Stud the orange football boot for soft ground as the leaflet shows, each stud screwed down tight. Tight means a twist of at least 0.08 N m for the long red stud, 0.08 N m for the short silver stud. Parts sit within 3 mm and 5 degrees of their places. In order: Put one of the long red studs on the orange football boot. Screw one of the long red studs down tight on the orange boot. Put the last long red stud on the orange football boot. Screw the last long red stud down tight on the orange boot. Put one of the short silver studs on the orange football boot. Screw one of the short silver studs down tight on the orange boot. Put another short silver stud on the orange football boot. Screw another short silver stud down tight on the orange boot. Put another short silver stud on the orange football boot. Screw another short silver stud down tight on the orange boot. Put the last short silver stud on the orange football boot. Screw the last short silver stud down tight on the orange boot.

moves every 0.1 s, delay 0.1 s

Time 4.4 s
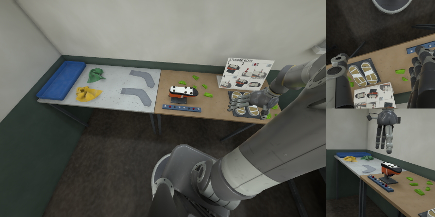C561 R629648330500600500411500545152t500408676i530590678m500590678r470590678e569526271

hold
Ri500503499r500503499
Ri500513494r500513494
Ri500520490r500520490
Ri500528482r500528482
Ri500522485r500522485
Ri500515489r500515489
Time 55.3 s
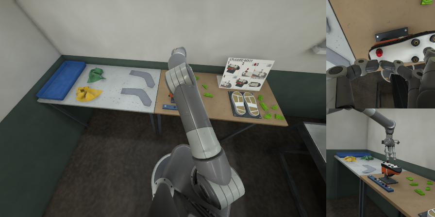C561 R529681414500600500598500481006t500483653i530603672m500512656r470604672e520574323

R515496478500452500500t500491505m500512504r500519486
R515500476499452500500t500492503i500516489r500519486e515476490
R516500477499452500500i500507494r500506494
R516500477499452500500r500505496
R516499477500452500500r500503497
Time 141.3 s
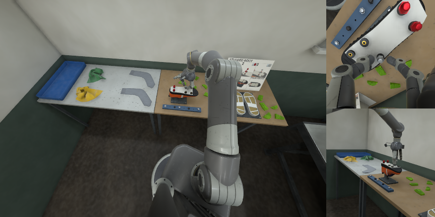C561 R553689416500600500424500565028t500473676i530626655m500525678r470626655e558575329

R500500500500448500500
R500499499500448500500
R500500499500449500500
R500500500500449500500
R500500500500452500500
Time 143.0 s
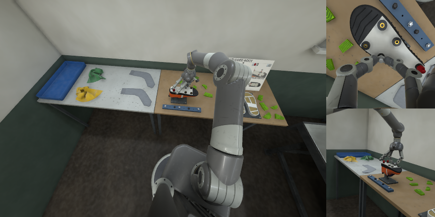C561 R553689417500600500416500446012t500483676i530626655m500519677r470626655e567576328

Rm500490496
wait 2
R498500498500522500500
R498500499500545501500
R497500499500552501500
R497500499500552500500
R497500500500552500500
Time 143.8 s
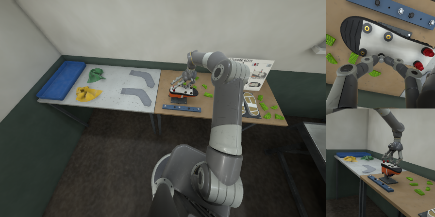C561 R553689416500600500400500507012t500483676i530626655m500519677r470626655e562575329

R498500500500553501500
R498500501500553501500
R498500501500552500500
R498500501500552500500
R498500502500552500500
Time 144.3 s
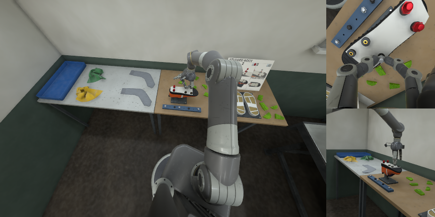C561 R553689416500600500453500588012t500483676i530626655m500519676r470626655e555574329

R499500502501552500500
R499500502501552500500
R500500502500552500500
R500500502500553500500
R501500501501552500500
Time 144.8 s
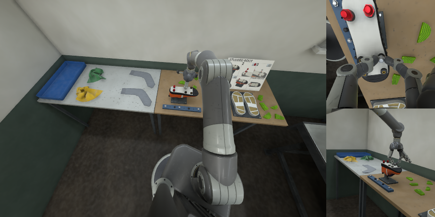C561 R553689416500600499550501587012t500483676i530626655m500519676r470626655e547574329

R501500501501552499500
R501500501500552499500
R502500501500552500500
R502500500500552500500
R502500500500552500500
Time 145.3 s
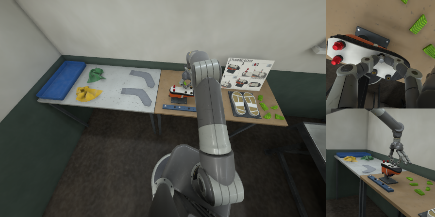C561 R553689416500600500600500504012t500483676i530626655m500519676r470626655e539576329

R502500499500552499500
R502500499500552499500
R502500498500552500500
R502500498500552500500
R501501498500552500500
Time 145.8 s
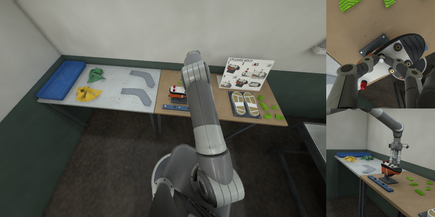C561 R553689416499600500557500418012t500483676i530626655m500519676r470626655e531579329

R501501497500548500500
R501500497499530499500
hold
R500501497500501500500
hold
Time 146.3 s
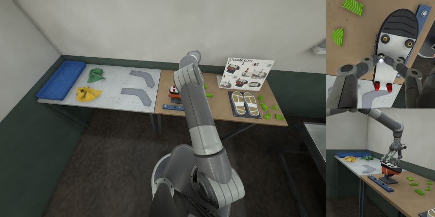C561 R553689416500600500503500400012t500483676i530626655m500519676r470626655e527581328

R500500497
Rt500493500m500505500
Rt500495498m500504499
Rt500495498
Rt500495498m500505500
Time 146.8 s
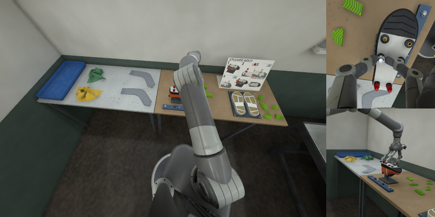C561 R553689416500600500503500400020t500478675i530626655m500521676r470626655e527581329

Rt500493499m500503501
Rt500494501
Rt500497502m500500502
Rt500500502
hold
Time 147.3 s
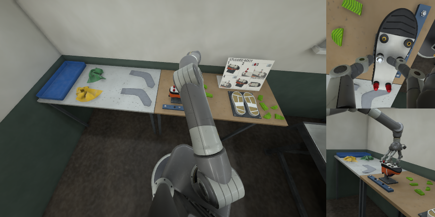C561 R553689416500600500504500400029t500472676i530626655m500525678r470626655e527581329

hold
R501500500500478500500
R501500500500455500500
R501499500500448500500
R500499500500448500500
R499500500500448500500
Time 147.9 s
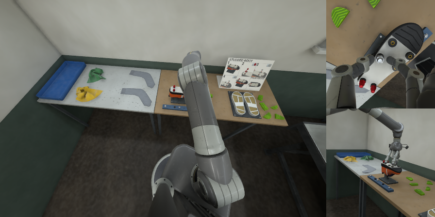C561 R553689416500600500563500423028t500473676i530626655m500524678r470626655e533578329

R500500501500448500500
R501499501500448500500
R501500500500448500500
R500500499499449500500
R500499500499449500500
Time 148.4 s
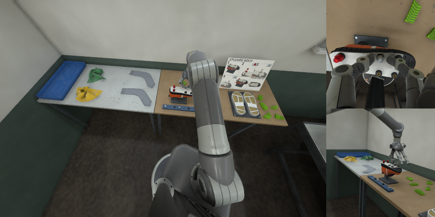C561 R553689416501600500599499513028t500473676i530626655m500524678r470626655e542575329

R500499501500448501500
R500500500500448501500
R500500499500449500500
R500500500500449500500
R500500500500448500500
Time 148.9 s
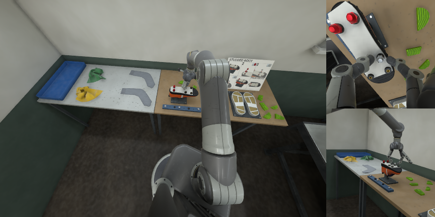C561 R553689416500600500541500591028t500473676i530626655m500524678r470626655e550574329

R500500500500448500500
R500500499500448500500
R500500499500449500500
R500500500500449500500
R500500500499448500500
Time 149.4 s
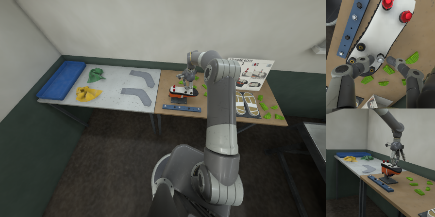C561 R553689416500600501444499583028t500473676i530626655m500524678r470626655e558574329

R500500500499448500500
R500500500500448500500
R500500499500449500500
R500500499500449500500
R500500500500449500500
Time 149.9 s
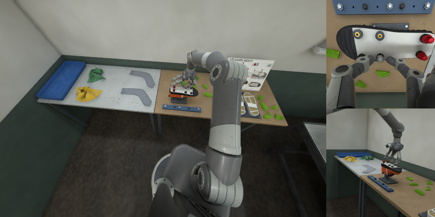C561 R553689416500600500400500497028t500473676i530626655m500524678r470626655e565576329

R500500500500453500500
R500500500500470500500
hold
R500500500
hold
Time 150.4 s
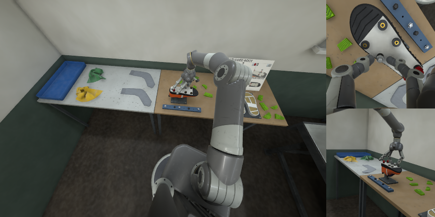C561 R553689416500600500418500443028t500473676i530626655m500524678r470626655e567577329

Rt500508500m500496501
R500500499500500500500t500512498m500491497
Rt500512497m500491497
Rt500513497m500491497
Rt500513496m500491497
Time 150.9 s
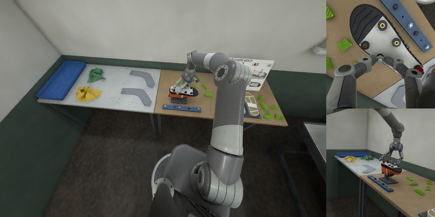C561 R553689416500600500418500443014t500480675i530626655m500518676r470626655e567577328

hold
Rm500490496
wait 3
R498499499500522500500
R498499499500545500500
R498500500500552500500
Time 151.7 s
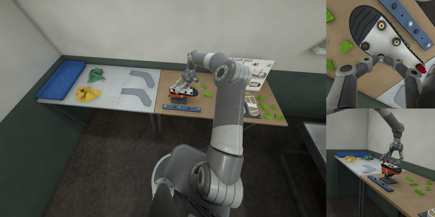C561 R553689416500600500407500464012t500482676i530626655m500518676r470626655e565576328

R498499500500553500500
R498499500500553500500
R498500500500552500500
R498499501501552500500
R499499501501553500500
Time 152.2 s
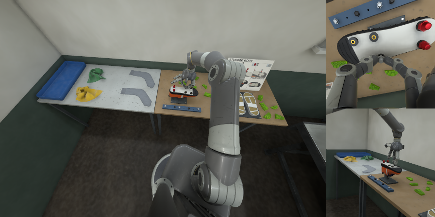C561 R553689416500600500420500560012t500482676i530626655m500518676r470626655e559575329

R499499501500553500500
R499500501500552500500
R500500501501552500500
R500499501501552500500
R500499501500552500500e482501500
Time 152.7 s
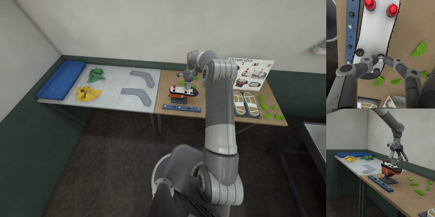C561 R553689416500600500510500600012t500482676i530626655m500518676r470626655e551574329

R501500501500552500500
R501500501500552500500
R501499500500552500500
R501500500500552499500
R501500500500552499500
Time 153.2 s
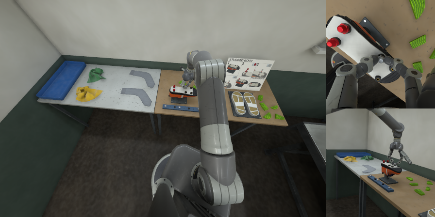C561 R553689416500600500590501544012t500482676i530626655m500518676r470626655e542575329

R501499500500551500500
R501500499500551500500
R501500499500552499500
R501500499500552499500
R501500498500552500500
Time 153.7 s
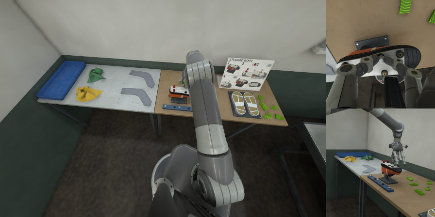C561 R553689416500600500585500447012t500482676i530626655m500518676r470626655e534578329

R501500498500551500500
R500500498500551500500
R500500498500548500500
R500500498500529500500
R500500498499510500500
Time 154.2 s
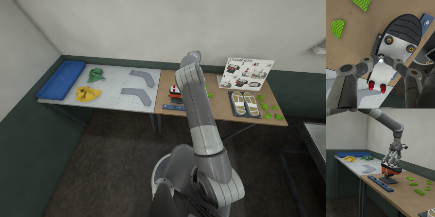C561 R553689416500600500508501400012t500482676i530626655m500518676r470626655e527581329

hold
R500500498500499500500
hold
hold
Rt500492500m500505500
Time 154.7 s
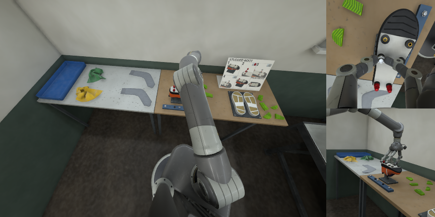C561 R553689416500600500504500400012t500482676i530626655m500518676r470626655e527582329

Rt500494499m500504499
Rt500495498m500504499
Rt500493499m500505500
Rt500495500m500503501
Rt500497502m500502502
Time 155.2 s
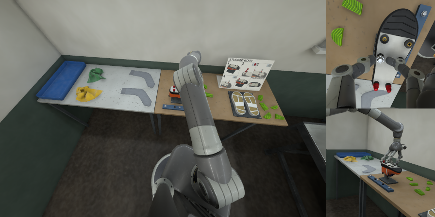C561 R553689416500600500504500400027t500474674i530626655m500524676r470626655e527581329

Rm500500501
Rm500500501
Rm500500501
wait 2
R500500500500477500500
R500500500500455500500
R501499500500448500500
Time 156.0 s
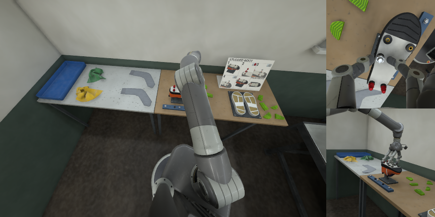C561 R553689416500600500538500408028t500473676i530626655m500525678r470626655e530580329

R501499500500447500500
R500499500500447500500
R500500500500448500500
R500500500500448500500
R500500500500448500500
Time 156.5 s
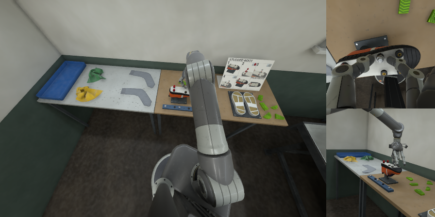C561 R553689416500600500599500485028t500473676i530626655m500525678r470626655e538576329

R500500500500448500500
R500499500500448501500
R501499500500448500500
R501500500500448500500
R499500500499448500500
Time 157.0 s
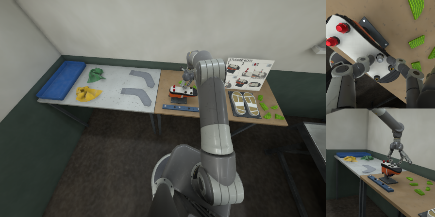C561 R553689417500600500564500577028t500473676i530626655m500525678r470626655e547574329

R500500500499448500500
R500500499500448500500
R500500500500448500500
R499500500500448500500
R500500500500448500500
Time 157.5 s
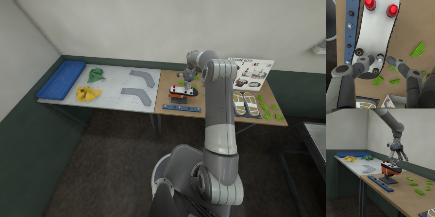C561 R553689417500600500468500595028t500473676i530626655m500525678r470626655e555574329

R500500499500448500500
R500500499499448500500
R500500500499448500500
R500500500500448500500
R500500499500449500500
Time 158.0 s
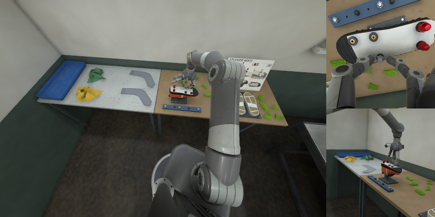C561 R553689416500600500402500522028t500473676i530626655m500525678r470626655e562575328

R500499499500450500500
R501500500500450500500
R500500500500451500500
R500500500500468500500
R500500500500489500500
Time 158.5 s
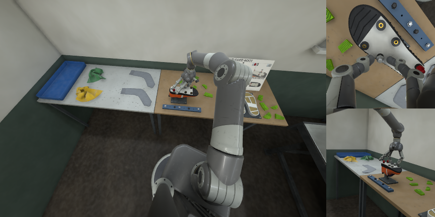C561 R553689416500600500420500440028t500473676i530626655m500525678r470626655e567576328

hold
hold
Rt500506500m500495501
Rt500512497m500491497
Rt500512497m500491497
Rt500512497m500491497
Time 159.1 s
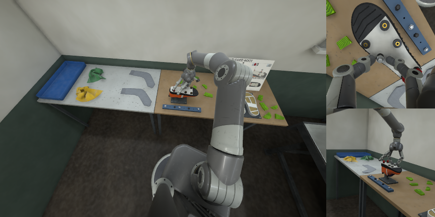C561 R553689416500600500421500439017t500479675i530626655m500519677r470626655e568577328

Rt500512497m500491496
hold
Rt500510497
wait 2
R499500499500521500500
R499500499500543500500
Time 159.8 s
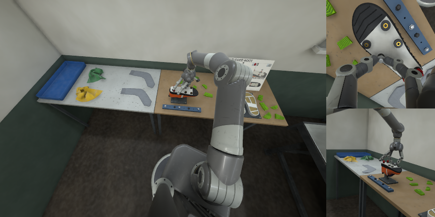C561 R553689416500600500414500450013t500482676i530626655m500518676r470626655e567576328

R498499499500550501500
R498499499500551501500
R498500500500552500500
R498500500500552500500
R498499500500552500500
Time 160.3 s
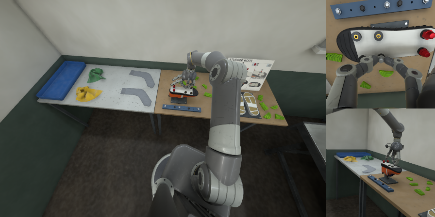C561 R553689416500600500410500544013t500482676i530626655m500518676r470626655e561575329

R498499501500553500500
R498500501500553500500
R499499501501553500500
R499499501501553500500
R499500501500553501500
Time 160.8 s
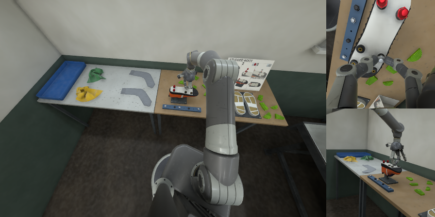C561 R553689416501600500491500600013t500482676i530626655m500518676r470626655e553574329

R500500501500553501500
R500499501500553500500
R500499501500553499500
R501500501501553499500
R501500501501552500500
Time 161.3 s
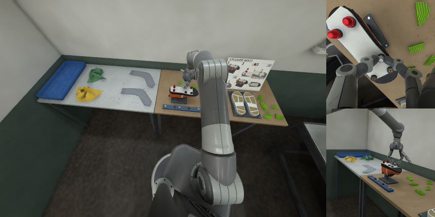C561 R553689416500600500581500559013t500482676i530626655m500518676r470626655e545575329

R501499500500552500500
R501500500500552500500
R501500500500553499500
R501499499500553499500
R501500499500552500500
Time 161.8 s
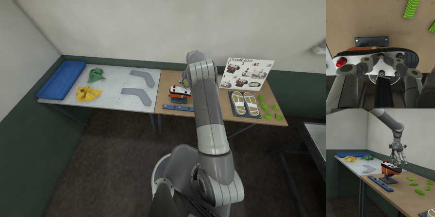C561 R553689416500600500592500461013t500482676i530626655m500518676r470626655e537577329

R501500499500552500500
R501500498500552500500
R501500498500552500500
R501500498500551500500
R500500498499534500500
